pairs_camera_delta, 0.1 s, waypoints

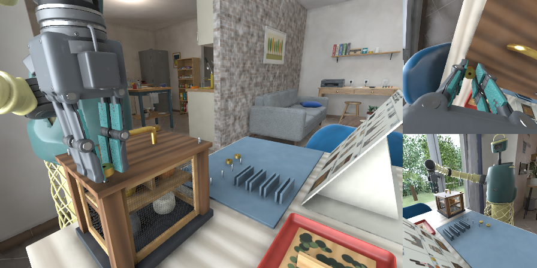R -134 35 257, 4 96 28, 59 -25 77, 21. Base. Camera 328, -3 -96 -29

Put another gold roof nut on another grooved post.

position x=+0 y=+7 z=+2 rotation rx=+0.6 ry=+15.7 rz=+4.8 grip=-9 | base forward=+0 left=+0 turn_left=+0.0
